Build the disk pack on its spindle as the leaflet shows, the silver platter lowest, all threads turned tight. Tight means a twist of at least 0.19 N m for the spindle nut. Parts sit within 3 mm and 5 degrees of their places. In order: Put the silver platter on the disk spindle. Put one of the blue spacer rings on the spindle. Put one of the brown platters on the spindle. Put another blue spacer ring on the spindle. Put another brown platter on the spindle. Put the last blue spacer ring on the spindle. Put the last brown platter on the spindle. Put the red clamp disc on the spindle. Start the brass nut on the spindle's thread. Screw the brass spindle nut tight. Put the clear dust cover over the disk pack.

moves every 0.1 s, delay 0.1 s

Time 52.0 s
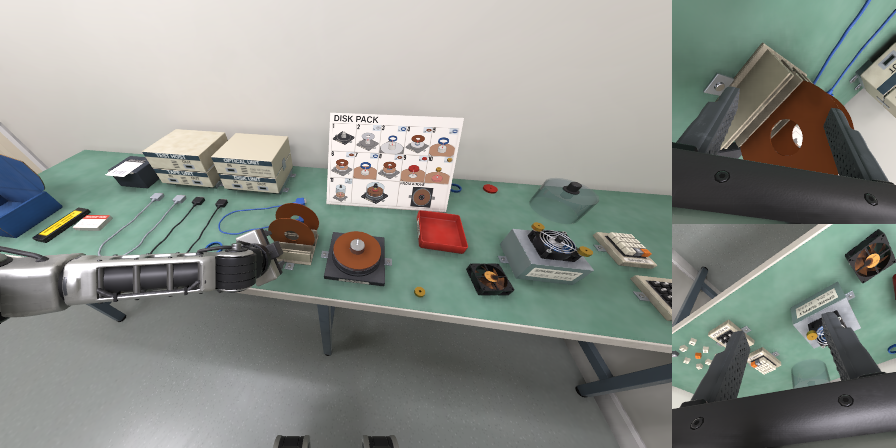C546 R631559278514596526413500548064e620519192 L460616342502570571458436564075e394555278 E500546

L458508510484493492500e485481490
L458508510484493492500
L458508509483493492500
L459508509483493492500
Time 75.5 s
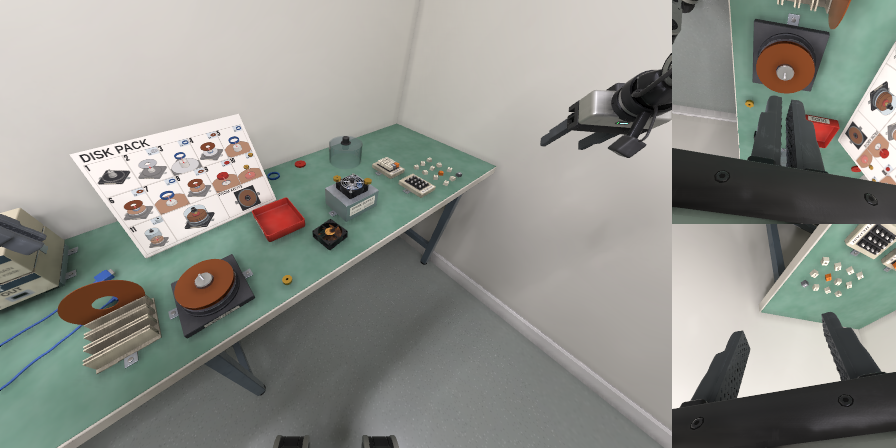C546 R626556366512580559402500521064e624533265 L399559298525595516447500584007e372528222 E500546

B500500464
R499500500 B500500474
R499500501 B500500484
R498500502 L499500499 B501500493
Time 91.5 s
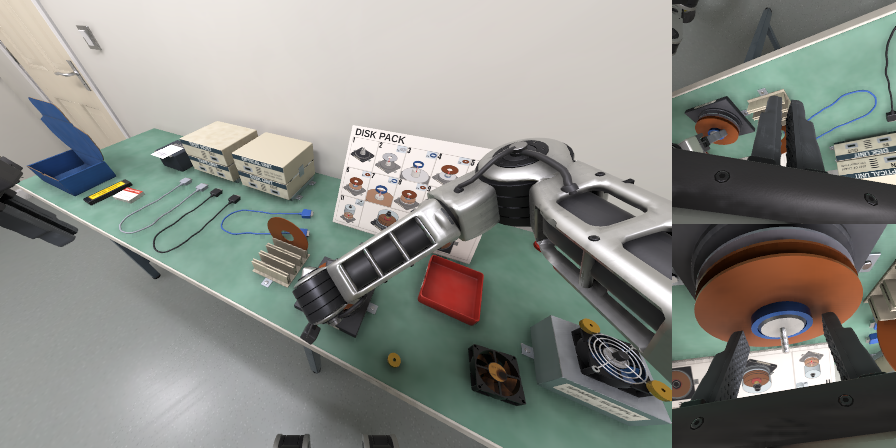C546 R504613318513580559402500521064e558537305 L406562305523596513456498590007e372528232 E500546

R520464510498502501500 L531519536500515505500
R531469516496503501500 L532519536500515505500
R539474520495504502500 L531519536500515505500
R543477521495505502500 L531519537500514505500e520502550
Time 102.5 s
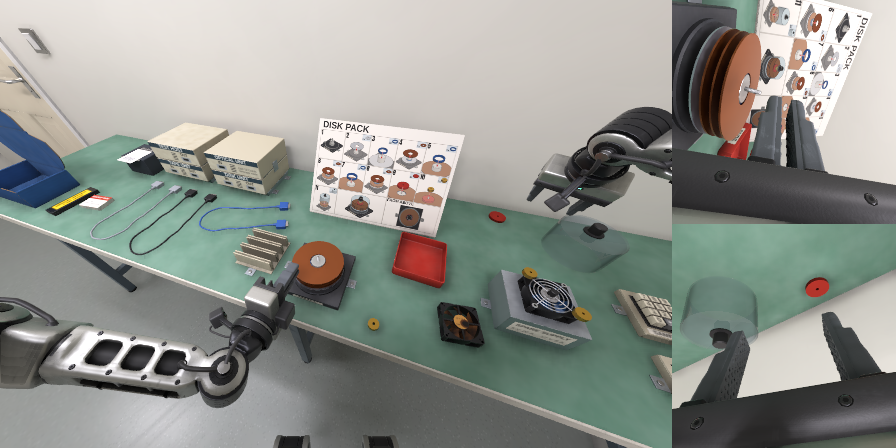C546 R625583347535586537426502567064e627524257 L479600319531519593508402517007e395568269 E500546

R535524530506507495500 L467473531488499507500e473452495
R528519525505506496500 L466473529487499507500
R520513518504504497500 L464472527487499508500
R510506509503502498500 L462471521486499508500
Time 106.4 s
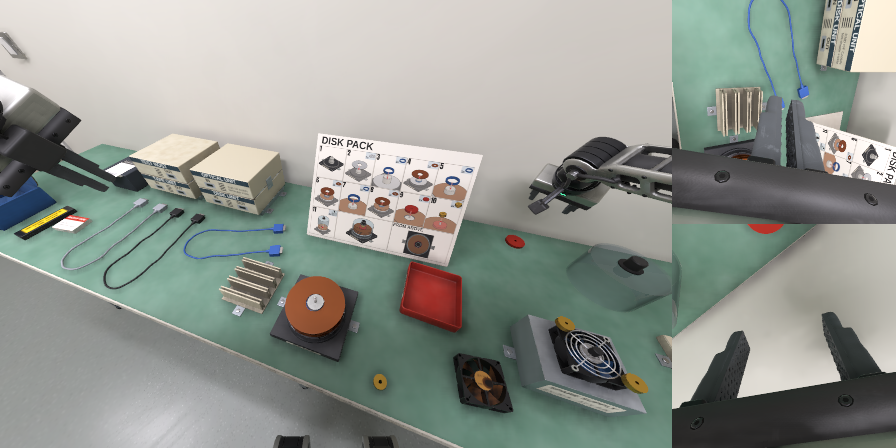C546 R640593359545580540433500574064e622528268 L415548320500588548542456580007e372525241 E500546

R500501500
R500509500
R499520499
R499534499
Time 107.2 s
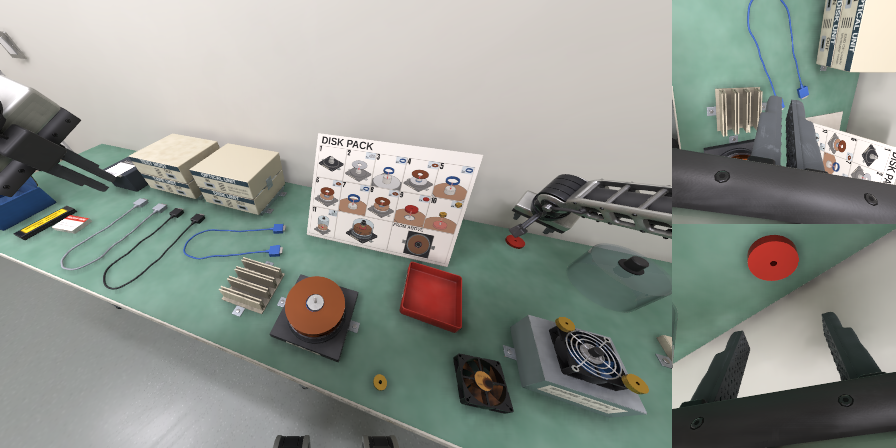C546 R640614359545580540433500574064e619535273 L415548320500588548542456580007e372525241 E500546

R500526500
R500513500
hold
hold
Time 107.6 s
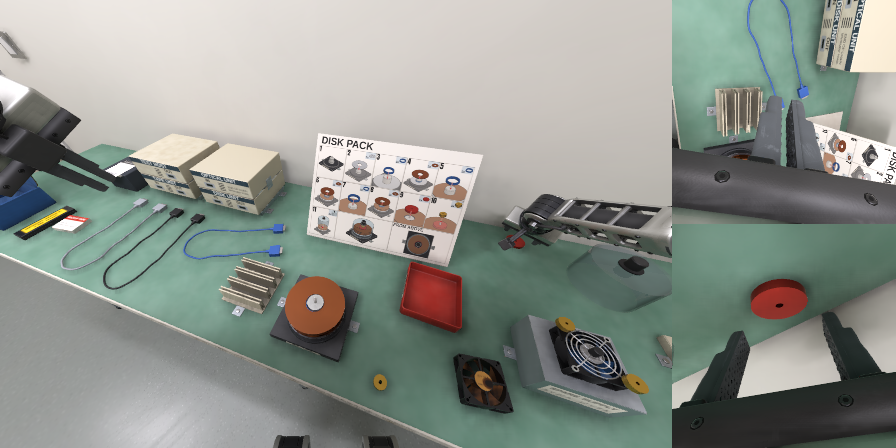C546 R640623359545580540433500574064e616541276 L415548320500588548542456580007e372525241 E500546

hold
hold
R502508501
R503516502
R502517502
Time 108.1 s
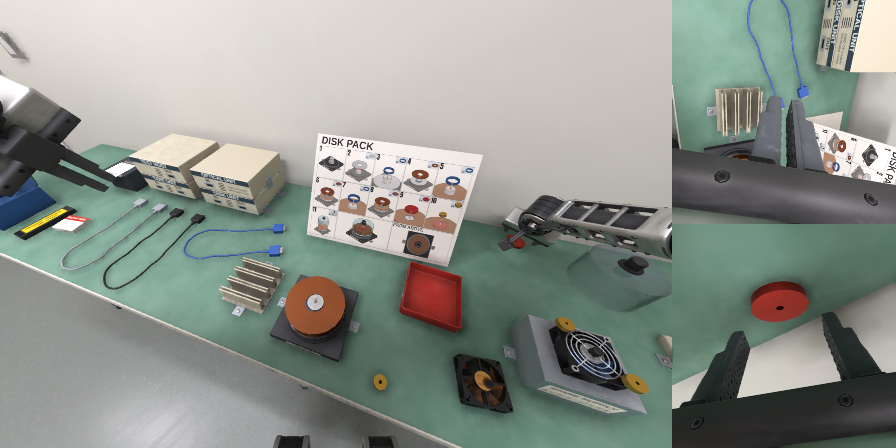C546 R641625360545580540433500574064e615542276 L415548320500588548542456580007e372525241 E500546

R501512501
R501506500
hold
R500500500
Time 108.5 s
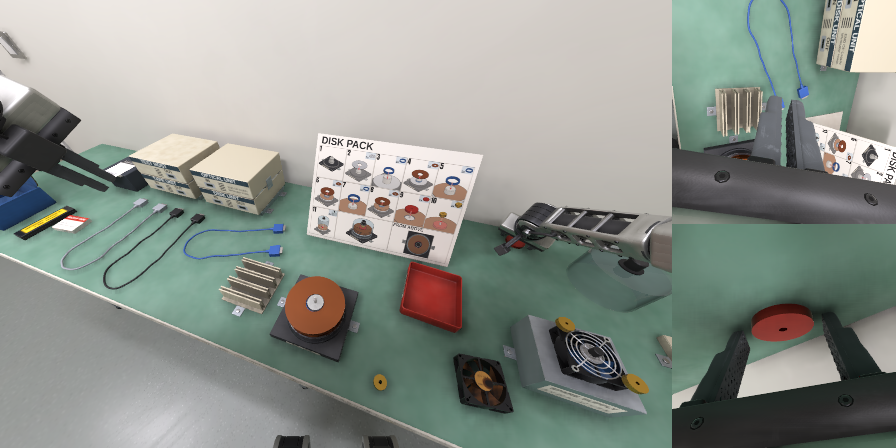C546 R641630360545580540433500574064e613545278 L415548320500588548542456580007e372525241 E500546

R500500500500500500460
R500500500500500500460
R500500500500500500460
R500500500500500500490
R500500500500500500490
R500500500500500500490
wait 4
R498484499
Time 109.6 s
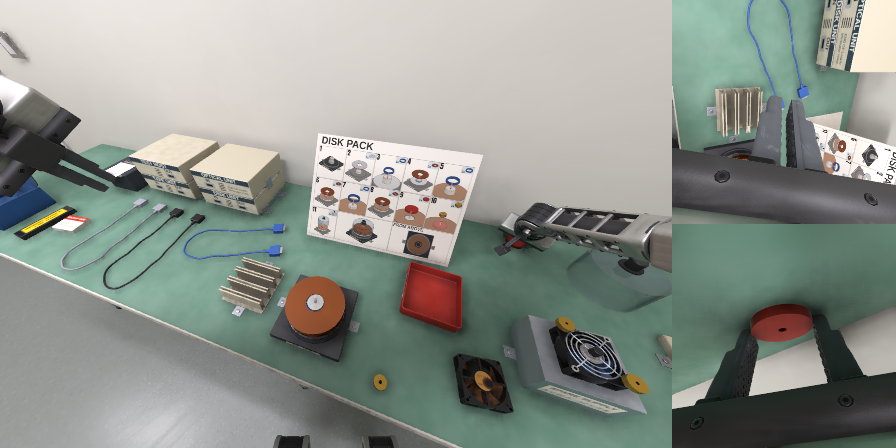C546 R641630360545580541433500574048e613545278 L415548320500588548542456580007e372525241 E500546

R497467497
R498453498
R499449499
R500446500e512475487
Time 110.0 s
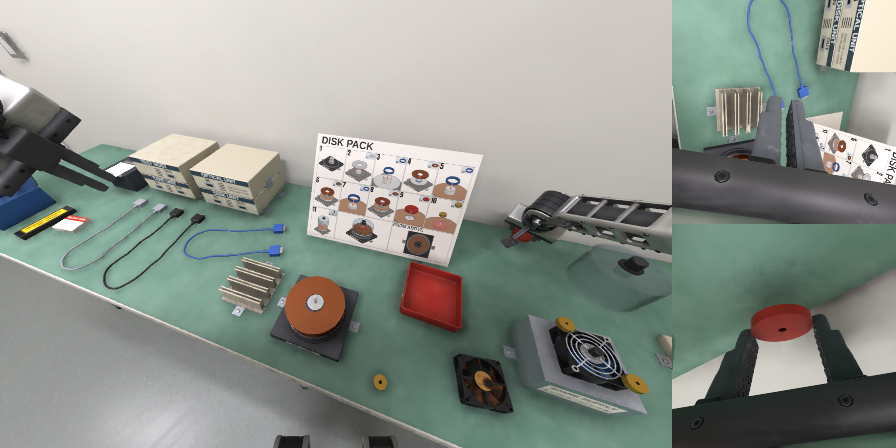C546 R640618359545579541433500574048e617539274 L415548320500588548542456580007e372525241 E500546

R500447499e510476488
R500457499
R500470500
R500484501
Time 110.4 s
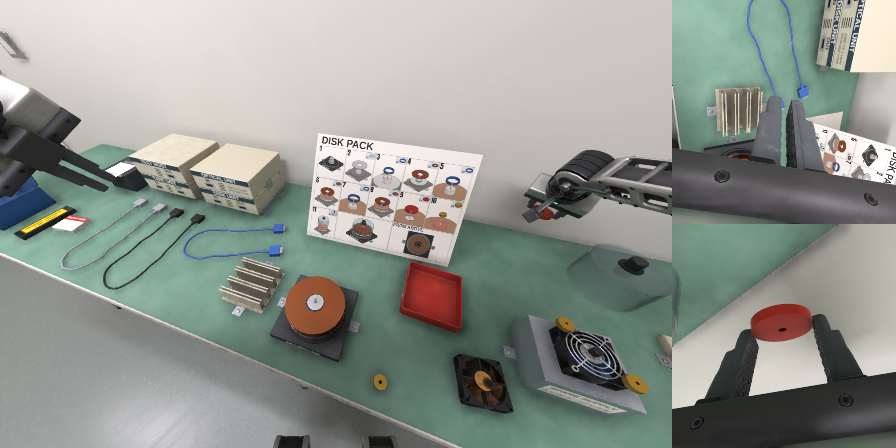C546 R640597359545580541433500574048e622529269 L415548320500588548542456580007e372525241 E500546

hold
hold
hold
hold
B498500500
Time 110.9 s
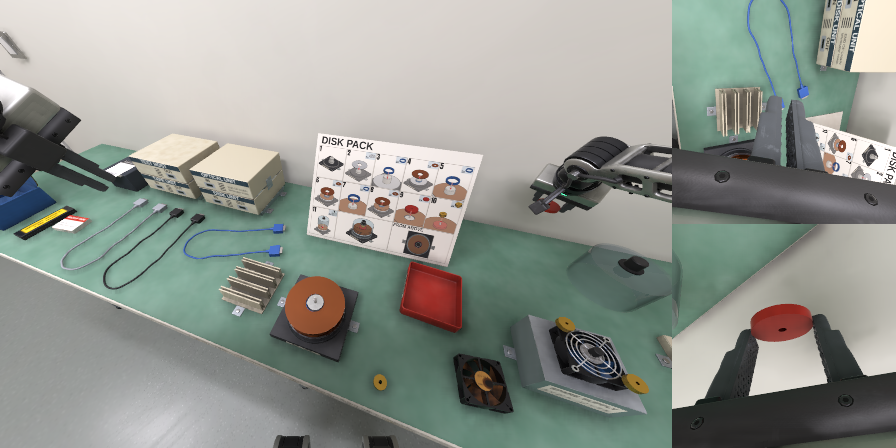C546 R640593359545580540433500574048e622528268 L415548320500588548542456580007e372525241 E500546

B490500500
B478500500
B469500500
B470500500
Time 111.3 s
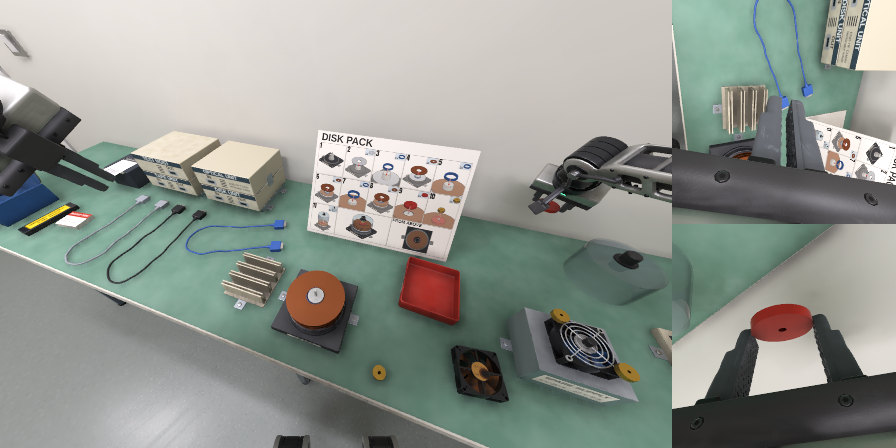C546 R640593359545580540433500574048e622528269 L415548320500588548542456580007e372525242 E500546

B483500500
hold
hold
hold
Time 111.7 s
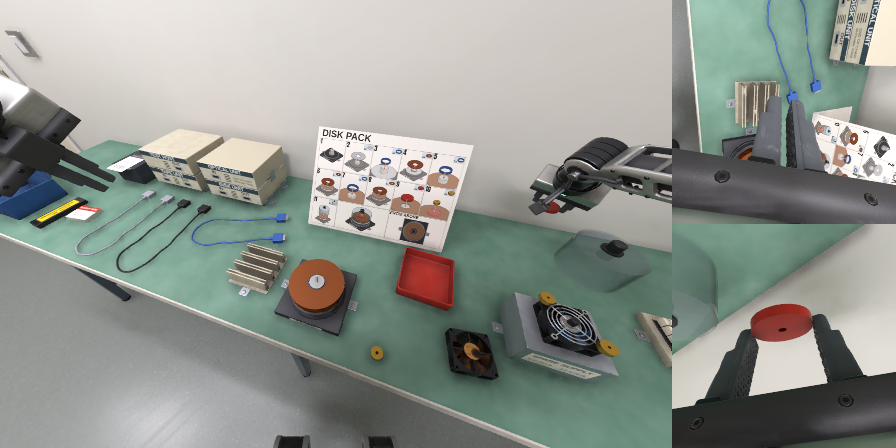C546 R640593359545580541433500574048e622528267 L415548320500588548542456580007e372525240 E500546

hold
hold
hold
hold
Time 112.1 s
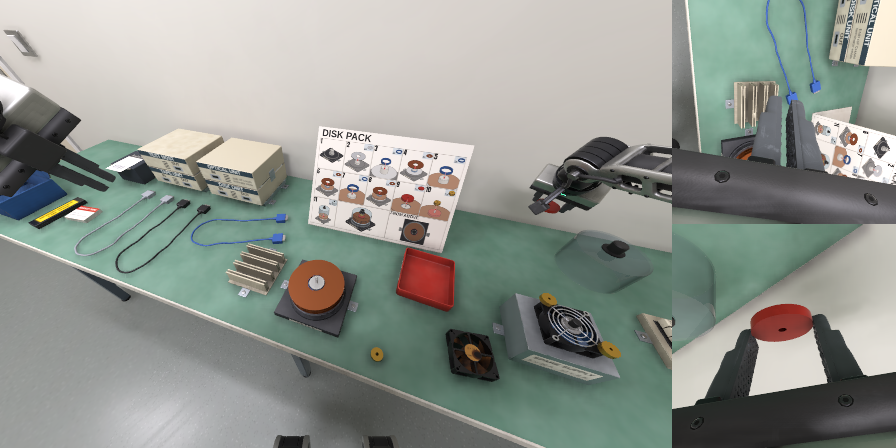C546 R640593359545580540433500574048e622528268 L415548320500588548542456580007e372525241 E500546

hold
R483500497500497500500
R466500494500494500500
R452499491500492500500
R446499490500491500500
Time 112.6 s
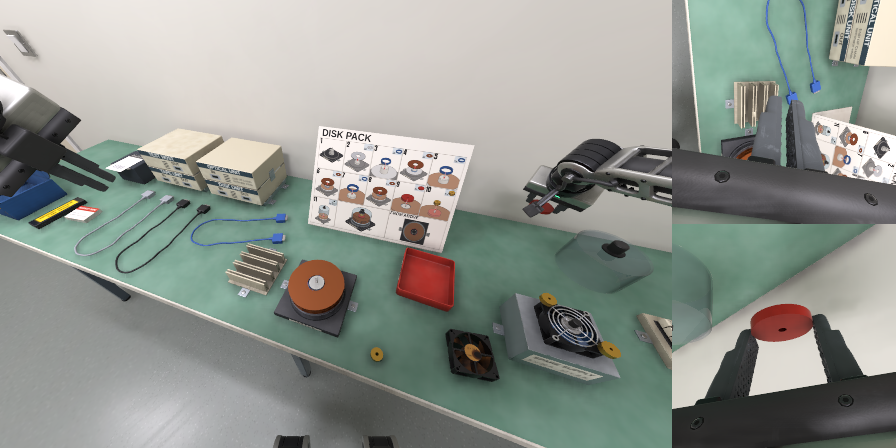C546 R633593358543580542430500571048e623528267 L415548320500588548542456580007e372525241 E500546

R444500490500491500500
R444500490500491500500
R443501489500491500500
R442501489500490501500e492496512
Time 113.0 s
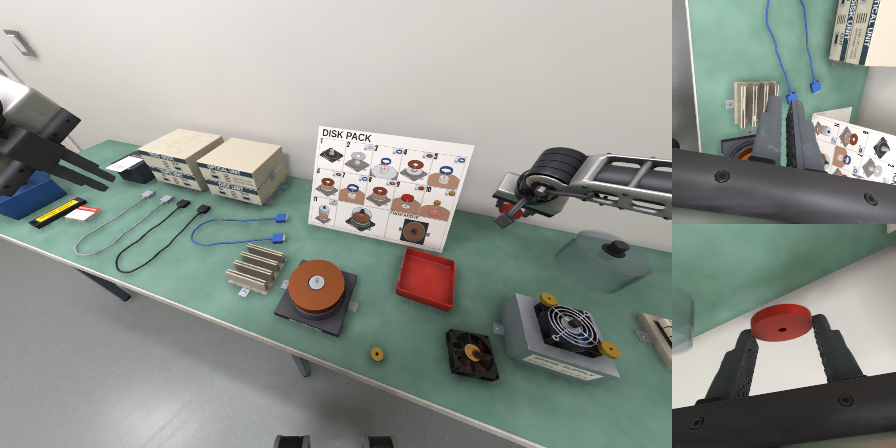C546 R610592353538579548421500562048e623528267 L415548320500588548542456580007e372525241 E500546

R443501489499490501500
R444499489499491500500
R444500488500491500500
R444500487500490500500
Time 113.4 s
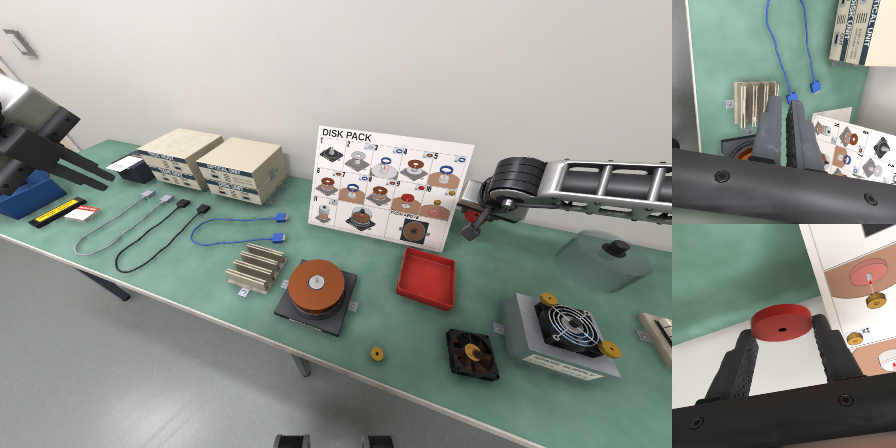C546 R586592349530580552413500550048e619526273 L415548320500588548542456580007e372525241 E500546

R444500485500490500500
R444500484500491500500
R445501483500491500500
R445501483500491500500e472500526
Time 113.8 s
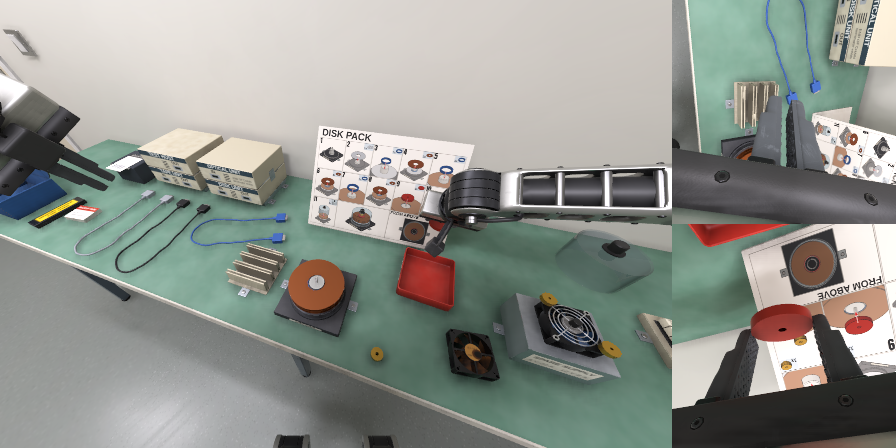C546 R562592343523579556407500537048e612527282 L415548320500588548542456580007e372525241 E500546

R445500482500491501500e468498526
R445499481500491500500e467501525
R446500480500491500500e464504524
R446501479499491500500
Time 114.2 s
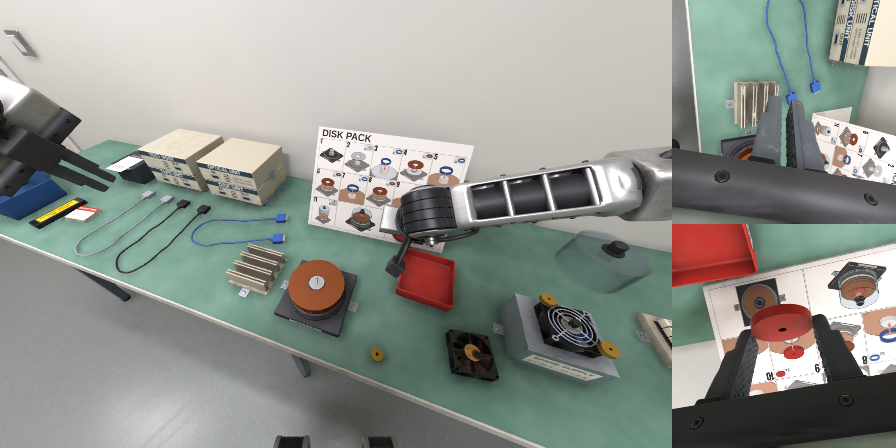C546 R538593335515579559403500525048e598528293 L415548320500588548542456580007e372525241 E500546

R446500480500491500500
R446500480500491500500
R446501480500491501500
R447503480500491501500
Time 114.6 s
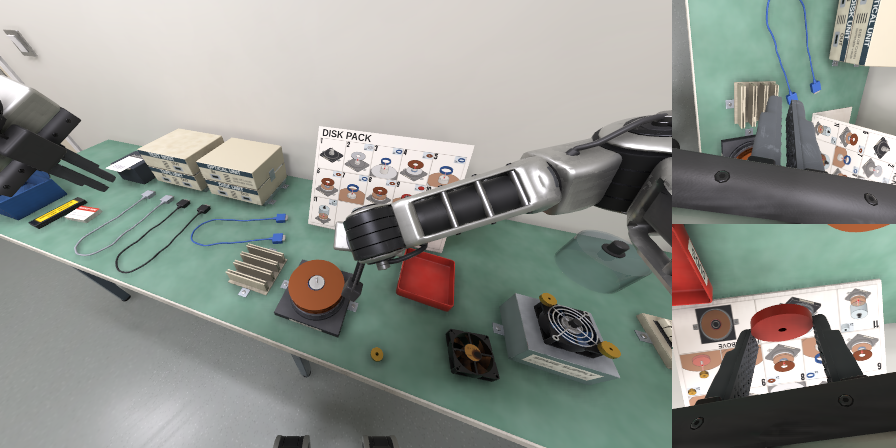C546 R515593326508579560401501512048e580530302 L415548320500588548542456580007e372525241 E500546

R451510481500490500500
R457517484500490500500
R473520490500492500500
R489519496500495501500
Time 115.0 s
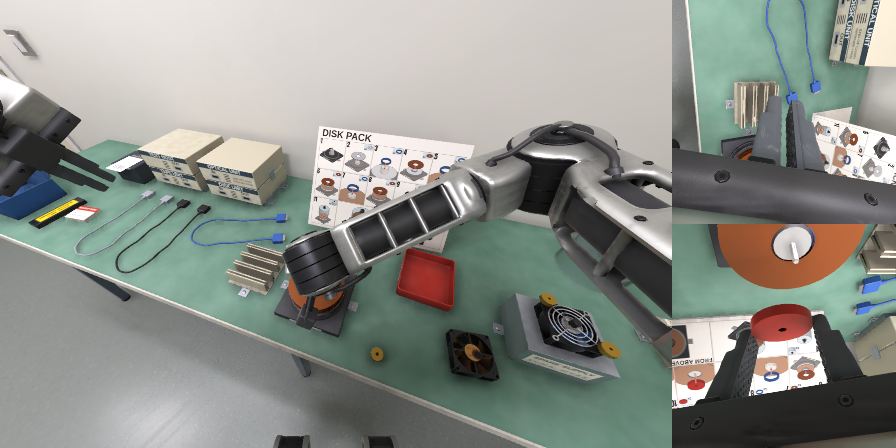C546 R494597319499579561400500498048e562534305 L415548320500588548542456580007e373525241 E500546

R498520499
R500520500500499500500
R500513500
hold
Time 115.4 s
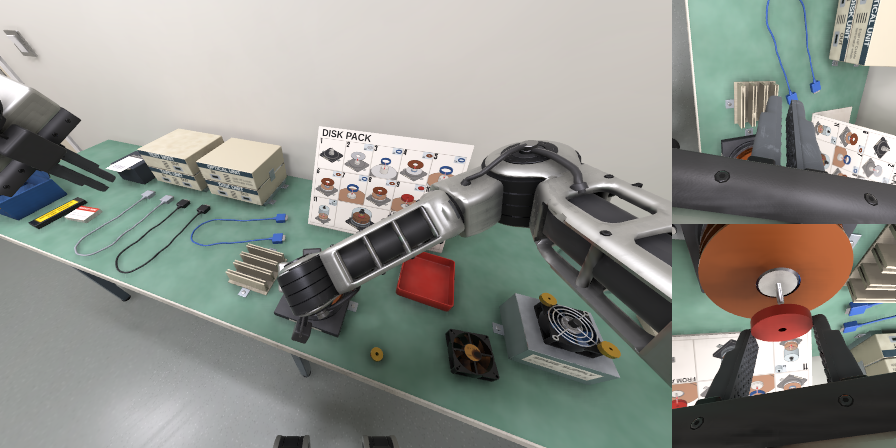C546 R491605317496579561400500493048e559539305 L415548320500588548542456580007e372525241 E500546

hold
hold
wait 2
R500502500
R499504500
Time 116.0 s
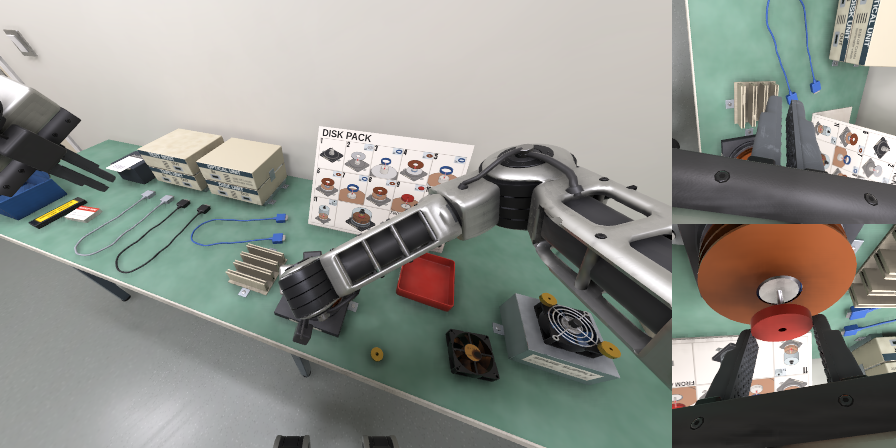C546 R491606317496579561400500493048e559539305 L415548320500588548542456580007e372525241 E500546

R499506500
R499505500
R499505500
R500505500
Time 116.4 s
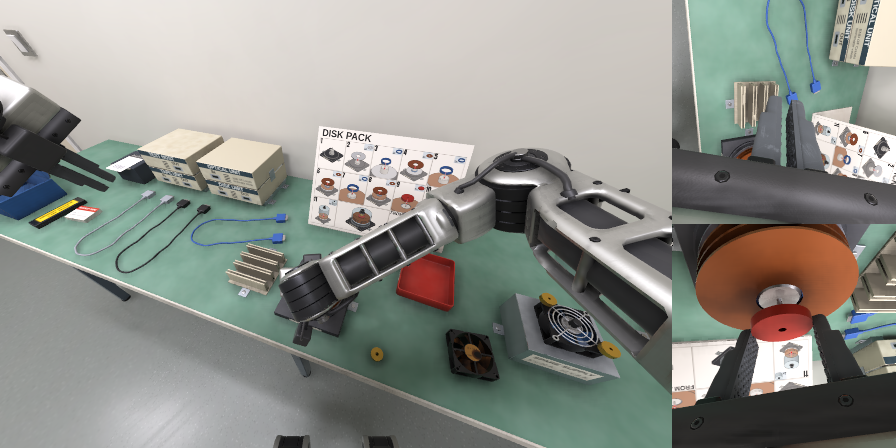C546 R491609318496579561400500493048e558541305 L415548320500588548542456580007e372525241 E500546

R500506500
R500506500
R500505500
R500505500
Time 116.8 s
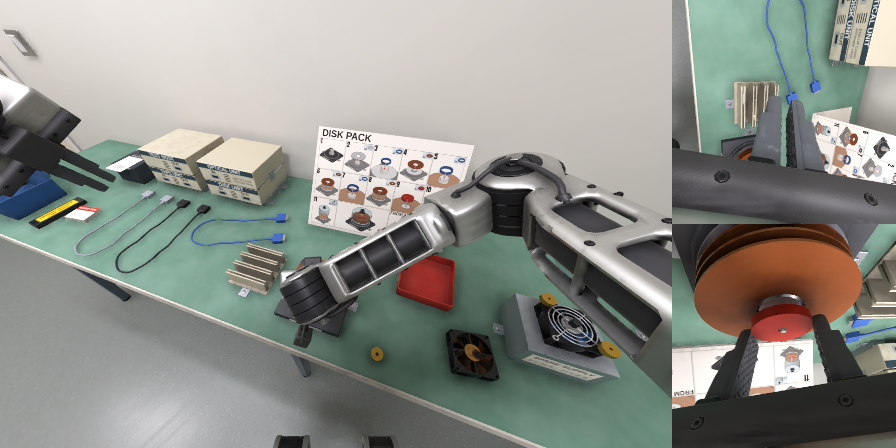C546 R491611318496579561400500493048e558542304 L415548320500588548542456580007e372525241 E500546

R500506500
R500505500
R500503500
hold
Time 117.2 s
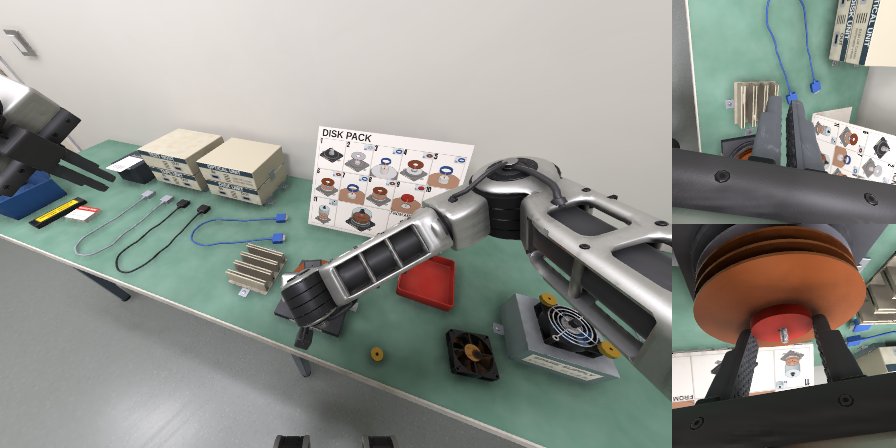C546 R491613318496579561400500493048e557543304 L415548320500588548542456580007e372525241 E500546

hold
R500500500500500500516
hold
hold
hold
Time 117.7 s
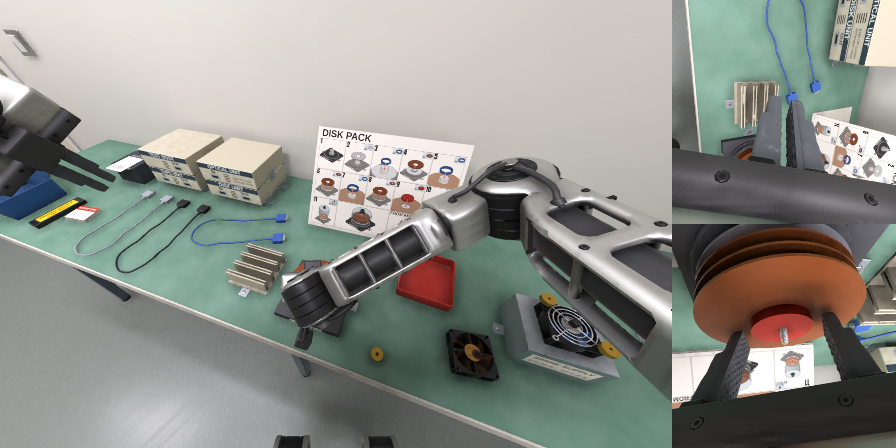C546 R491613318496579561400500493064e557543304 L415548320500588548542456580007e372525241 E500546

R500497500
R500485500
R500472500499500500500
R500469499497500500500
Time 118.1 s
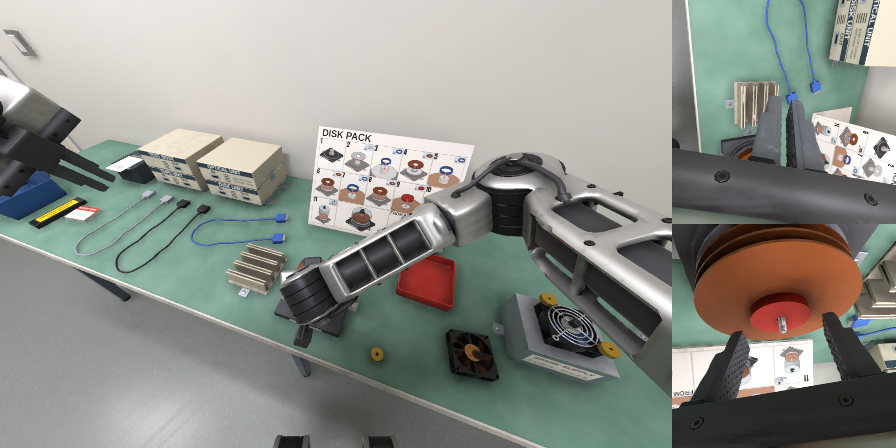C546 R491609318496579561400500493064e558542304 L415548320500588548542456580007e372525241 E500546

R501473499495501500500
R502477498493502500500
R504479497490502500484
R510483495487502500500
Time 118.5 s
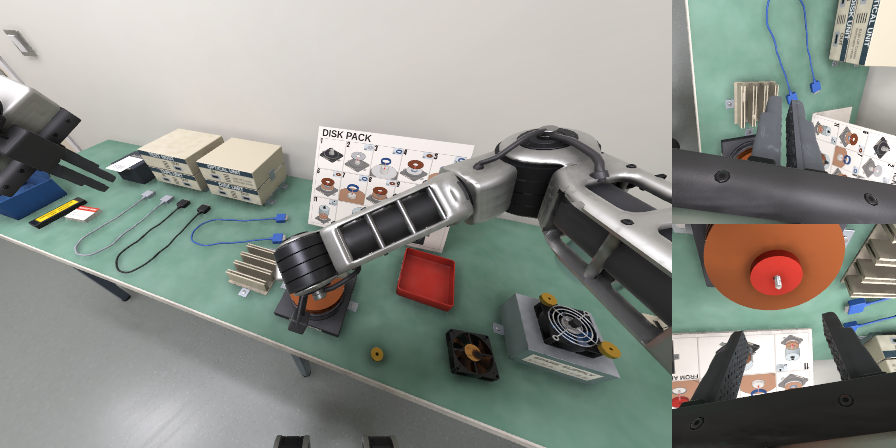C546 R492598317497584554400499495064e560535305 L415548320500588548542456580007e372525241 E500546

R516488493486503500500
R518494493488503500500e521501497
R519499492490502500500 Le500500500
R526502488488502500500
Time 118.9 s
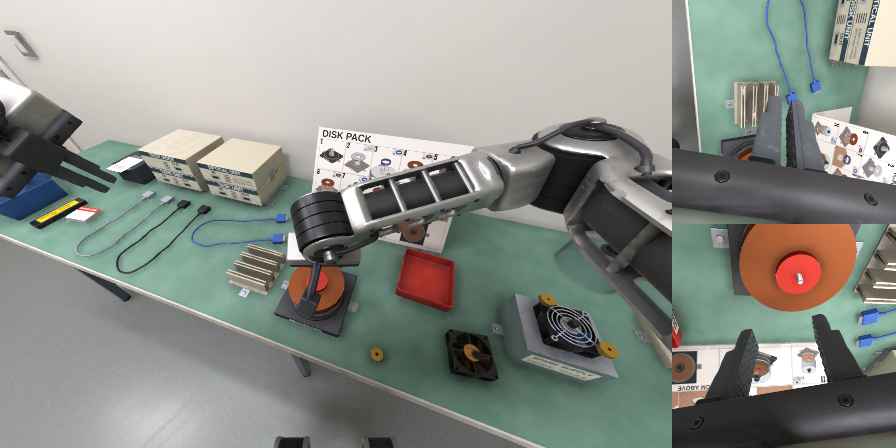C546 R498595314498593537400499499048e568533305 L415549320500588548542456580007e372526240 E500546

R534502483485503500500
R540500479483504500500
R542501476482504499500
R539501478483503499500
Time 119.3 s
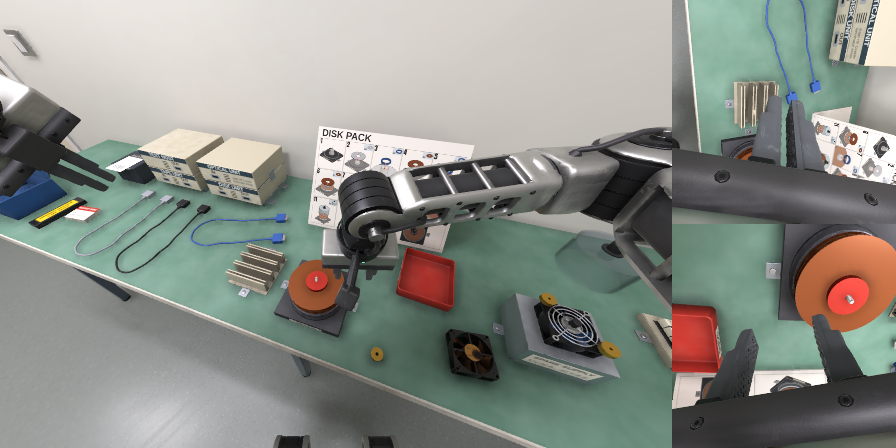C546 R513594306499599516400498504048e583534301 L415548320500588548542456579007e372525241 E500546

R532501481486503500500
R518500488
R506500496
R500500500499500499500
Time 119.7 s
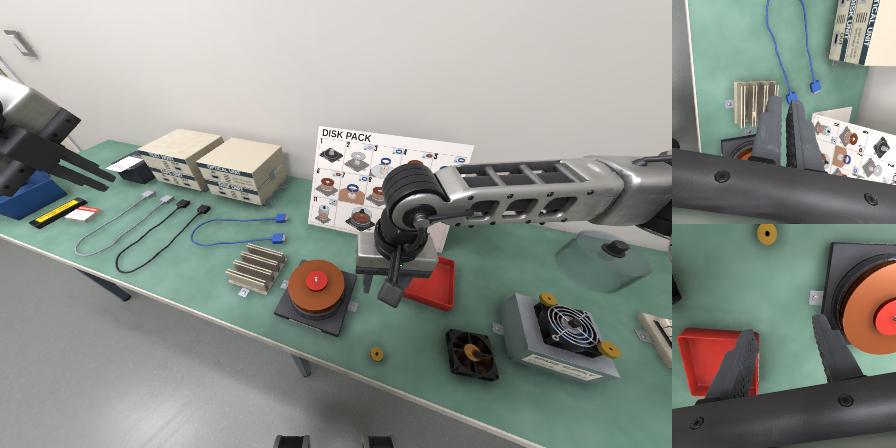C546 R524594300499600500400499507048e596535295 L415548320500588548542456580007e372525241 E500546

hold
R500500500
B499500500
B491500500
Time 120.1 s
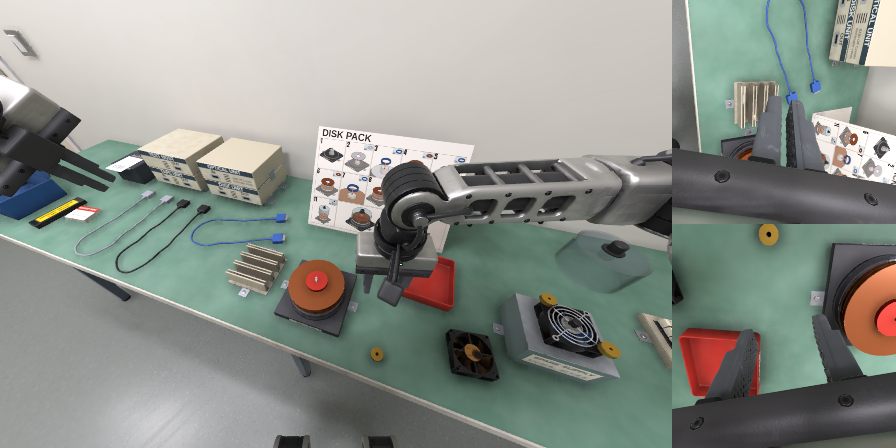C546 R524594300500600500400500507048e596534295 L415548320500588548542456580007e372525241 E500546

B476500500
B462500500
B458500500
B465500500
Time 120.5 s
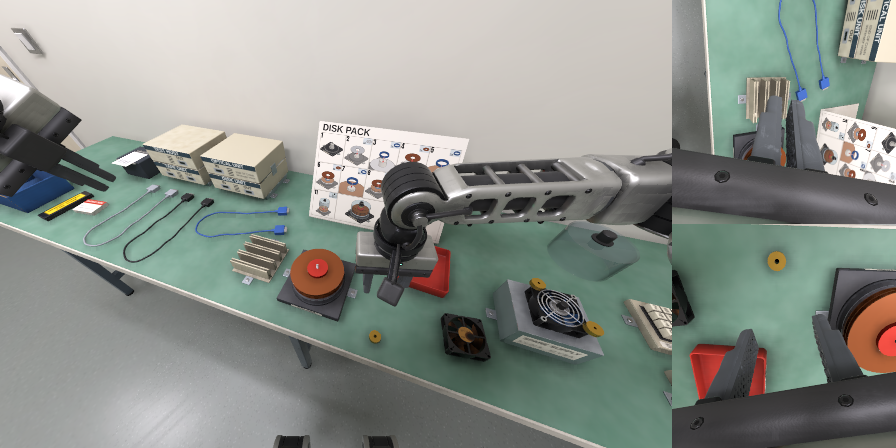C546 R524594300500600500400500507048e596534297 L415548320500588548542456580007e372525243 E500546

B481500500
hold
hold
hold
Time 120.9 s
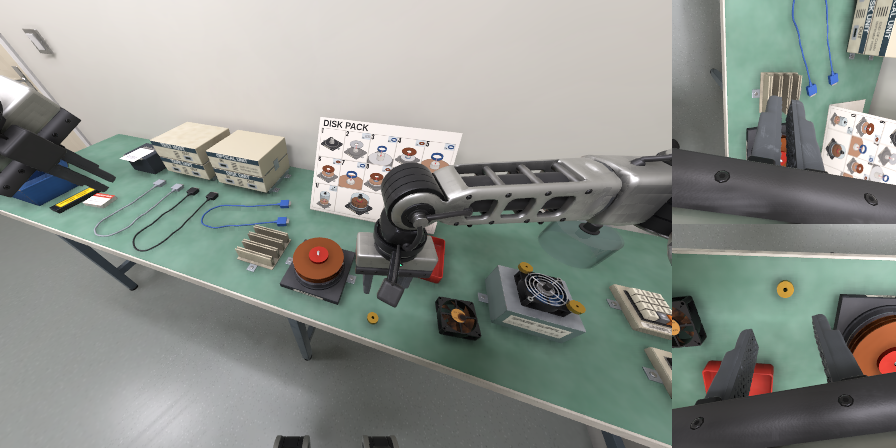C546 R524594300500600500400500507048e596534295 L415548320500588548542456579007e372525240 E500546

hold
hold
hold
R497500508
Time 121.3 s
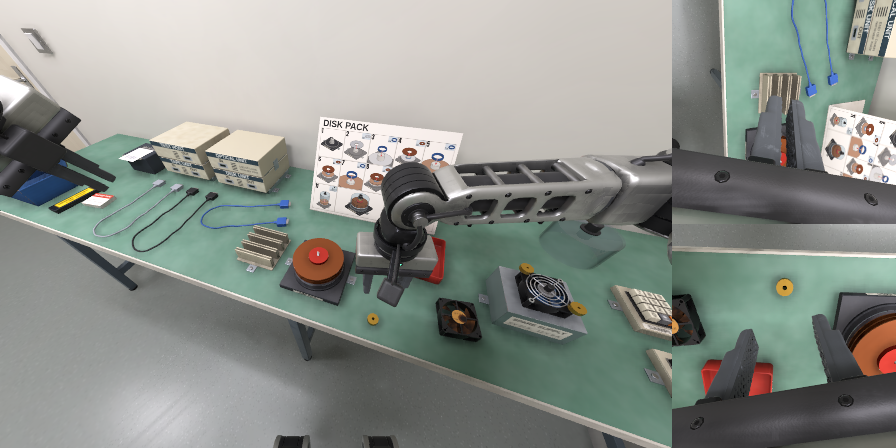C546 R524594300500600500400500507048e596534295 L415548320500588548542456580007e372525241 E500546

R495501513
R498504506
R503511495
R505526491
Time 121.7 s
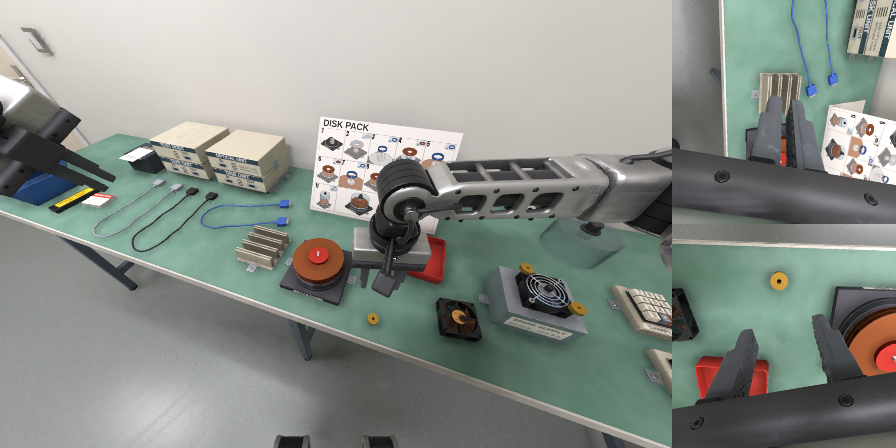C546 R523595302500600500400500507048e594535296 L415548320500588548542456580007e373525241 E500546

R504541494
R501550497
R500550499
R500541499
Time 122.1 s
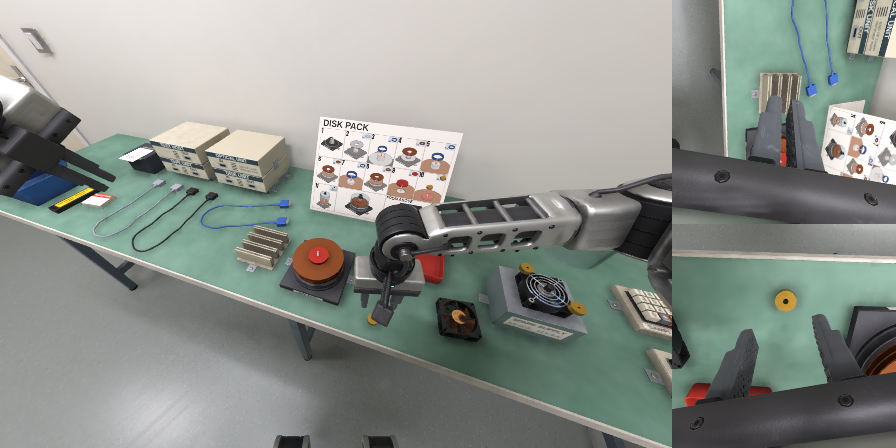C546 R524613300500600499400500507048e595543294 L415548320500588548542456580007e372525241 E500546

R500529499
R500515500
hold
R500500500
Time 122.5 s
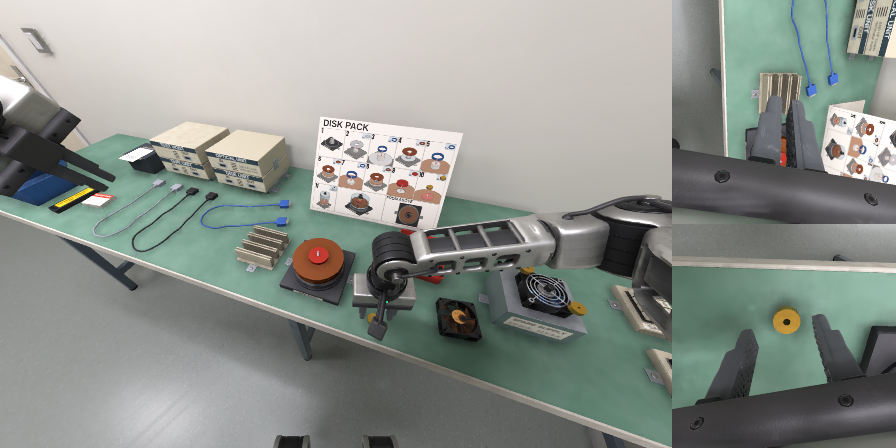C546 R524624300500600500400500507048e593550293 L415548320500588548542456580007e372525241 E500546

hold
R500501500
R499507500
R497514499
R498516499
R500514500
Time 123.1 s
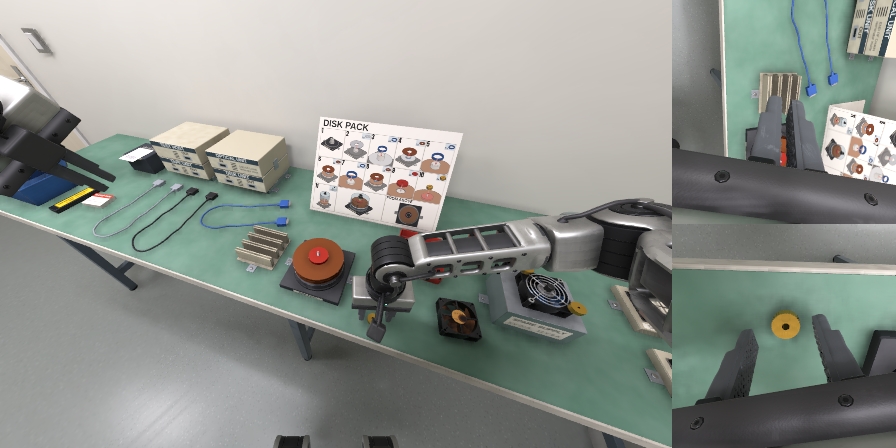C546 R523626300500600500400500507048e592551293 L415548320500588548542456580007e372525241 E500546

R500509500
hold
hold
R500499500500500500460
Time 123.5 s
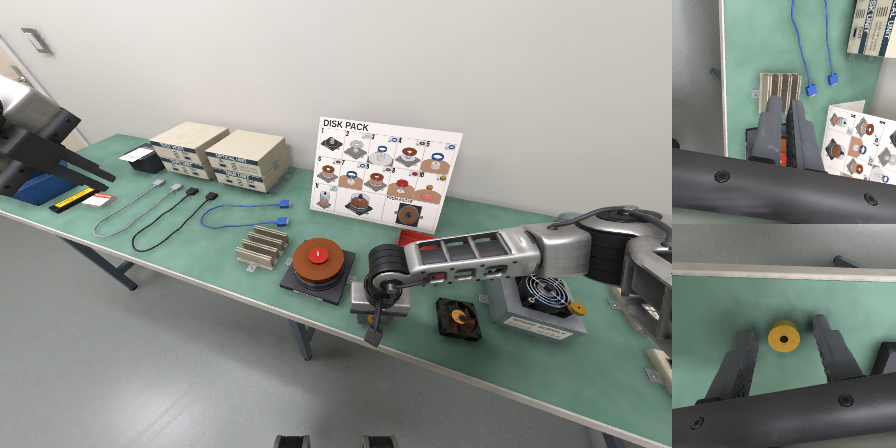C546 R523631300500600500400500507048e592553292 L415548320500588548542456580007e372525241 E500546

R500499500500500500460
R500500500500500500460
hold
hold
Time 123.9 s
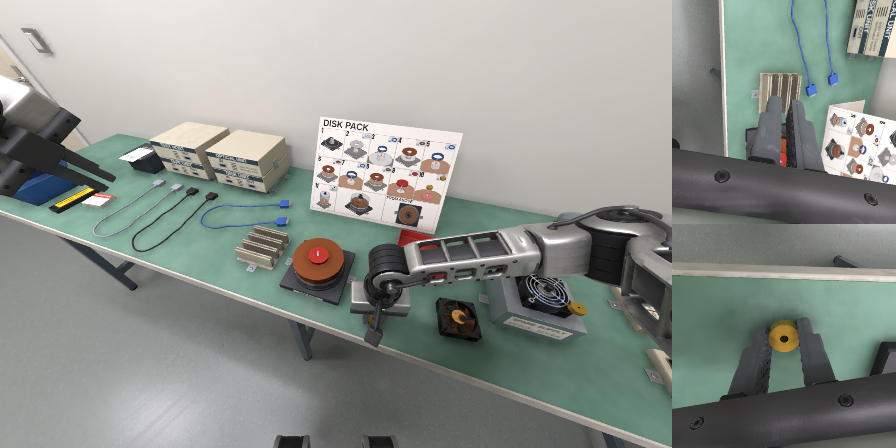C546 R523630300500600500400500507024e592553293 L415548320500588548542456580007e372525241 E500546

hold
R499486502500499500500
R497473504500498500500
R493472508500497500500
R489480511500496500500
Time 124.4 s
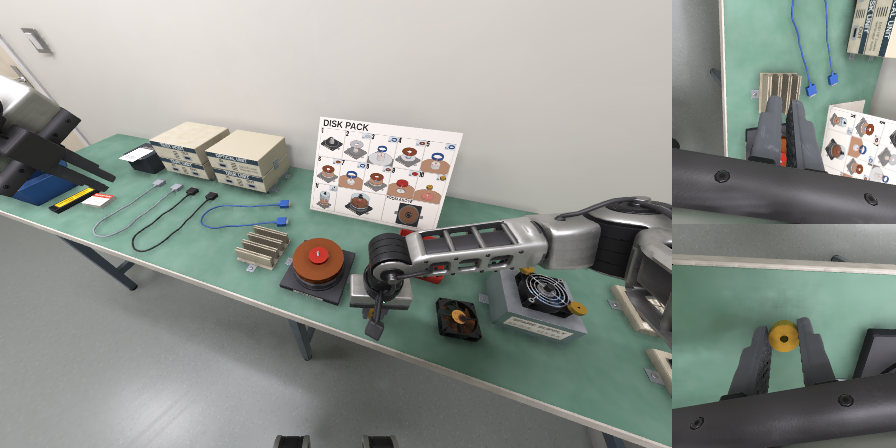C546 R522623301500600500400500505024e592551293 L415548320500588548542456580007e372525241 E500546

R483484518500493500500
R478483523500491500500
R473481529500489500500
R470479532501488500500
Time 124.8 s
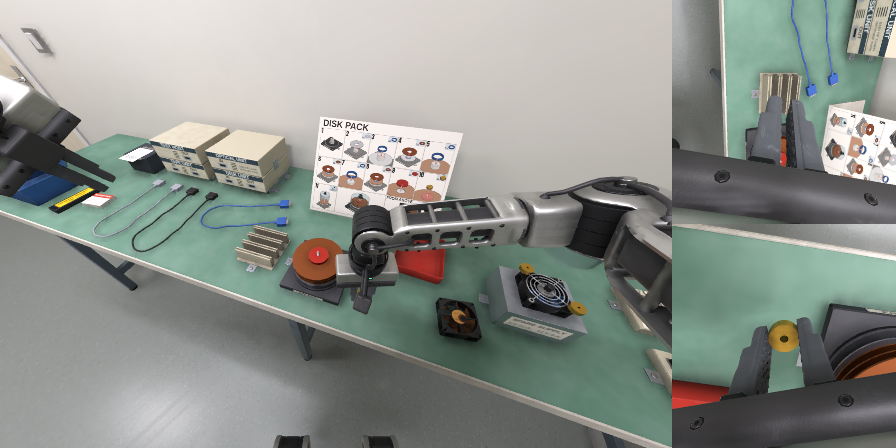C546 R515616309500600499400500494024e586546298 L415548320500588548542456580007e372525241 E500546

R468477534501487500500
R468477534500487500500
R469478533500488500500
R471480531501488500500
